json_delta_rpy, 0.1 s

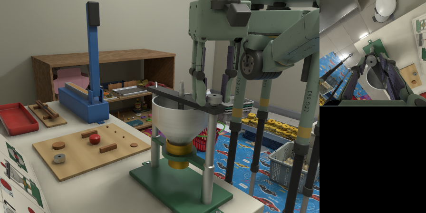R 731 166 1041, 0 0 -100, 84 -54 0, 35. Camera 1096 428 1158, -64 -70 -31, -74 67 1

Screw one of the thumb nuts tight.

{"arm": {"position": {"x": 0.3, "y": -0.3, "z": 0.1}, "rotation": {"roll": 0.1, "pitch": 0.0, "yaw": 11.3}}}
